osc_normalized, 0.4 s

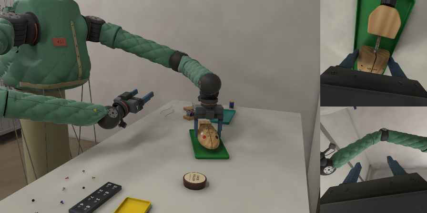R 661 -12 200, 0 96 27, -100 0 0, 76. L 918 89 45, 0 0 -100, 81 58 0, 82. Camera 1408 -906 459, -57 78 -26, 81 59 0

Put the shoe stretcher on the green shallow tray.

[0.000, 0.000, 0.000, 0.000, 0.000, 0.000, -0.38, 0.003, 0.001, -0.050, 0.000, 0.000, 0.000, -0.32]
